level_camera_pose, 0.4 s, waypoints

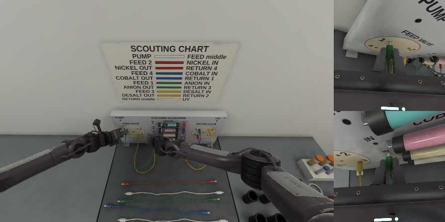R -72 723 448, -25 70 66, 94 34 0, 12. L -230 679 447, 43 62 66, 83 -56 -1, 12. Base. Head 0 48. Camera 851, 0 75 67, 100 0 0
R482681362475570566594534500012 L442670362543562566583444499012 B500500500 E500500

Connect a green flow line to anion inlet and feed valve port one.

R482680366475570567594534500000 L442669366542562566583444499000 E501500
